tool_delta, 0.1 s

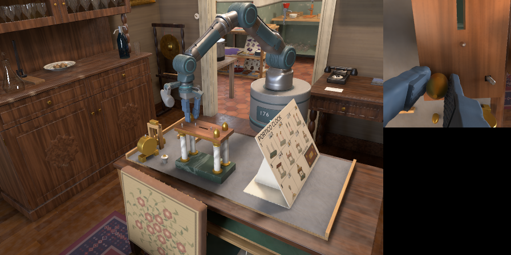R -45 559 1185, 1 100 0, -83 1 -56, 24. Base. Camera 796, -3 45 89, 100 6 0

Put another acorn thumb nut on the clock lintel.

R494500501499500558476 B500500500
